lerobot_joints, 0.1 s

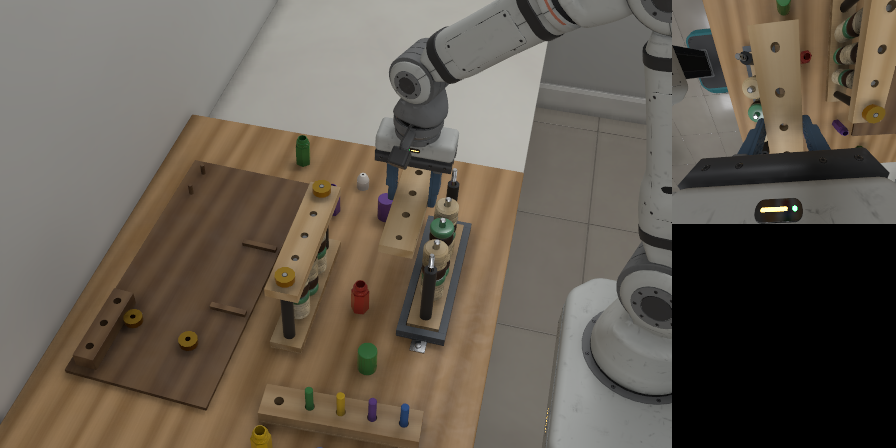R joints 21 9 127 0 44 -111, 420 -135 186, 0 1 -100, 100 0 0, 50. Torso joints 509. Base. Camera 274 777 1082, 19 -66 -72, -96 -27 -1
{"j1.pos": 20.6, "j2.pos": 9.0, "j3.pos": 126.7, "j4.pos": 0.5, "j5.pos": 44.3, "j6.pos": -111.0, "grip.pos": 45, "t1.pos": 508.6, "forward.pos": 0.0, "left.pos": 0.0, "turn_left.pos": 0.0}

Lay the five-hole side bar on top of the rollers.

{"j1.pos": 21.1, "j2.pos": 8.4, "j3.pos": 127.9, "j4.pos": 0.2, "j5.pos": 43.9, "j6.pos": -111.4, "grip.pos": 36, "t1.pos": 508.6, "forward.pos": 0.0, "left.pos": 0.0, "turn_left.pos": 0.0}
